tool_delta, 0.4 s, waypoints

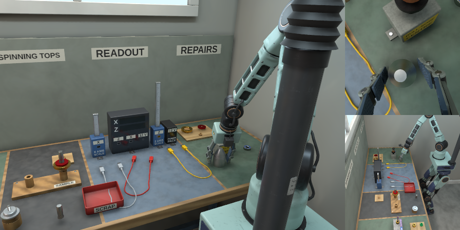R 213 590 988, -3 94 34, 99 -1 11, 70. Base. Camera 621, 1 38 93, 100 -3 0

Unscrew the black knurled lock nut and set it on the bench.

R540502391497492554500 B500500500
